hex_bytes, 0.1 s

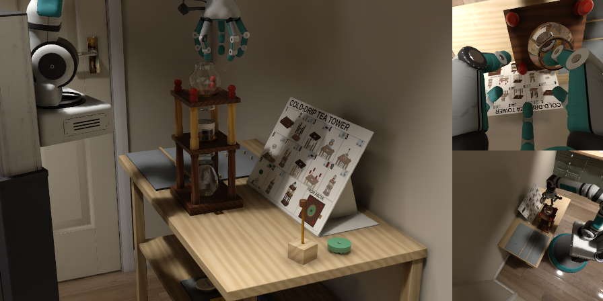R -16 275 1669, 0 100 1, 63 -1 77, 83, tips 0 -49 147, 46 -15 147, 29 40 147, -30 41 147, -46 -15 147. Base. Camera 715, 0 31 95, 100 0 0

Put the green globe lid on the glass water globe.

70C81A83C8008088326A6800800800800800800800800800800800800800800800800800800
